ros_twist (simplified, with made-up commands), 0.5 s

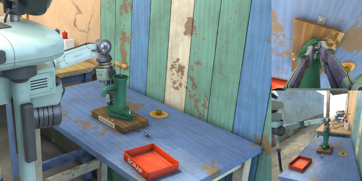R 708 260 93, 5 -19 -98, 96 27 0, 16. Base. Camera -288 -1020 727, 63 70 -34, 75 -66 4

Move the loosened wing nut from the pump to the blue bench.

twist: {linear: {x: 0.000, y: 0.000, z: 0.007}, angular: {x: 0.00, y: 0.00, z: 0.28}}
gripper: {position: 0.000}
cmd_vel: {linear: {x: 0.000, y: 0.000}, angular: {z: 0.000}}
